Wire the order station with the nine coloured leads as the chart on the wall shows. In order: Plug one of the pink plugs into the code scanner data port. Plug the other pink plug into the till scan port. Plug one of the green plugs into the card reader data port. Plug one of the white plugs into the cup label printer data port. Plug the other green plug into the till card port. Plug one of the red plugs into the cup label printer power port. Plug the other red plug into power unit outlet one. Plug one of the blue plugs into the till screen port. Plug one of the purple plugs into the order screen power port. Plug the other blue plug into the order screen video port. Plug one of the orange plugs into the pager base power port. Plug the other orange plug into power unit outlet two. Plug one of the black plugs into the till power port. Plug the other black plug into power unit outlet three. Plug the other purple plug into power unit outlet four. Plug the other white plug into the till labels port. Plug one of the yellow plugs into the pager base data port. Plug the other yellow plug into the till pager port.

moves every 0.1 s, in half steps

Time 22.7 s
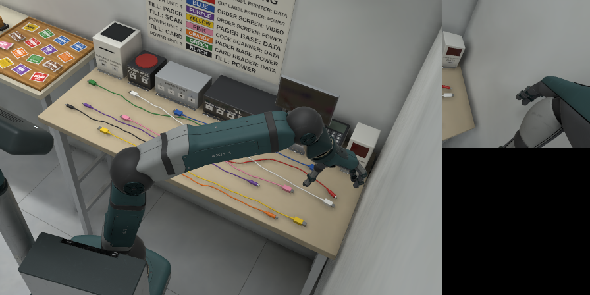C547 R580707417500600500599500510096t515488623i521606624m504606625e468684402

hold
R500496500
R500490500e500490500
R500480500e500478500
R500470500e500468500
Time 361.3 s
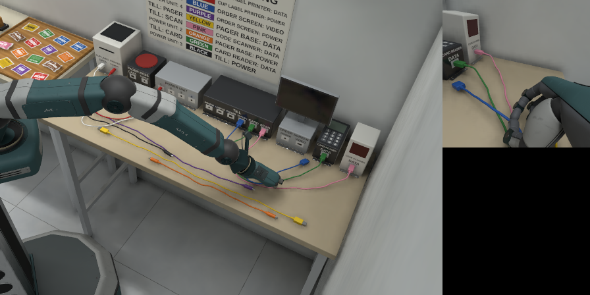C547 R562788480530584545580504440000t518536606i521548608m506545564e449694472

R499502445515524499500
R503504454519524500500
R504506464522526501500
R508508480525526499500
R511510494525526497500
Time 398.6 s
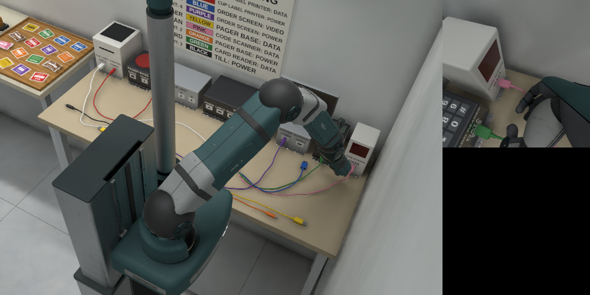C547 R612778491489575565573550454013t517528606i517566608m506544574e544661434

R556496444507514489500
R546498456505512492500
R528500473504506494500
R510500488501502497500
hold
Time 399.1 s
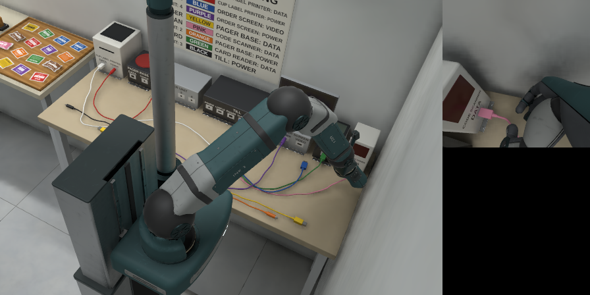C547 R622778482500573569573547450013t517528606i517566608m506544574e548662429

hold
hold
B496500500
B488500500
B478500500
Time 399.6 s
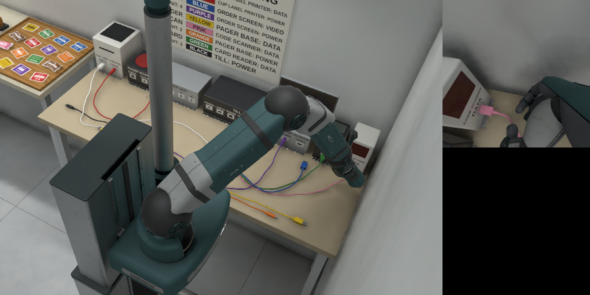C547 R619778483500573569572548450013t517528606i517566608m506544574e546662430

B469500501
B460500501
B453500501
B446500501
B440500501
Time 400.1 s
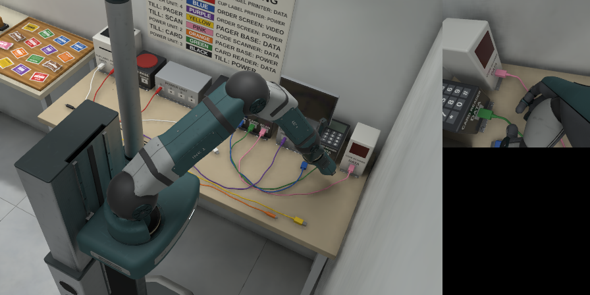C547 R600778494500573569573547450013t517528606i517566608m506544574e526662441

B436500500
B433500500
B431500501
B430500501
B431500501
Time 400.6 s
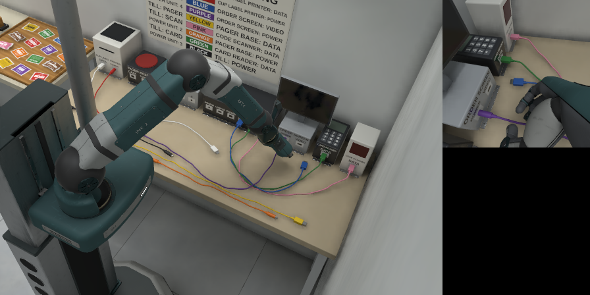C547 R564778513500573569573547450013t517528606i517566608m506544574e494662458

B434500501
B438500501
B442500500
B448500500
B455500501
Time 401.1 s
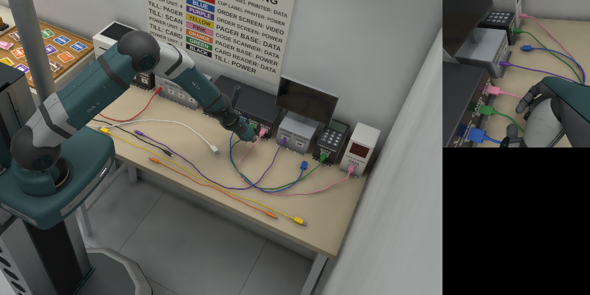C547 R536778528499573569573547450013t517528606i517566608m506544574e465662474

B463500501
B472500500
B481500500
B490500500
hold
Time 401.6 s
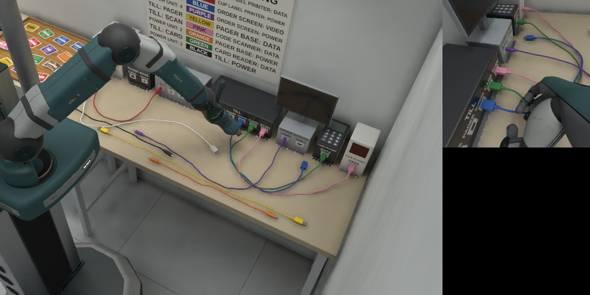C547 R526778533499573569573547451013t517528606i517566608m506544574e452662480

hold
hold
hold
R500498500
R500488500
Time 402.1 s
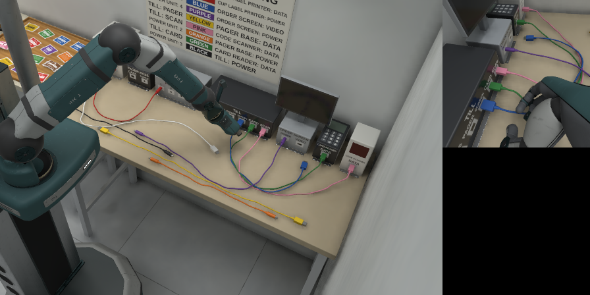C547 R526778533499573569573547451013t517528606i517566608m506544574e452662480

R500474500
R499464498
R499464498
R500478500
hold
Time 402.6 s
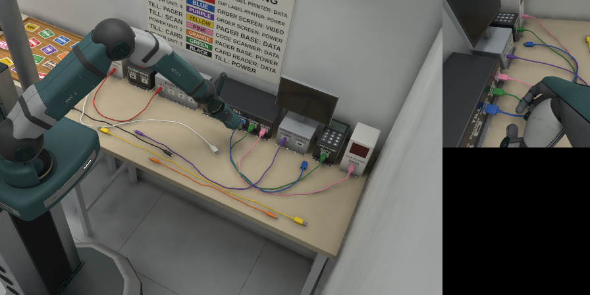C547 R527770533499573569573547450013t517528606i517566608m506544574e450657478

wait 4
R498500501
hold
hold
hold
Rt500500501i499501502
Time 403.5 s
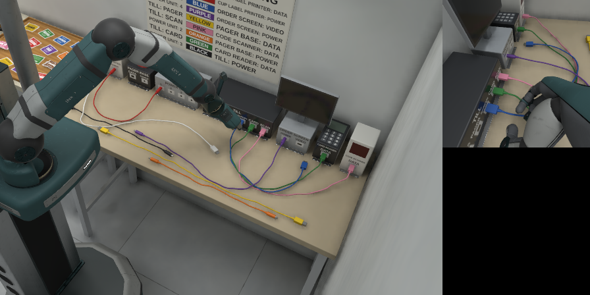C547 R526770533499573569573547451013t517528606i517566608m506544574e450657478

Rt501494508i498509510
Rt500480517i497523517
Rt499469517i497532514
Rt498469509i500526506
Rt499478501
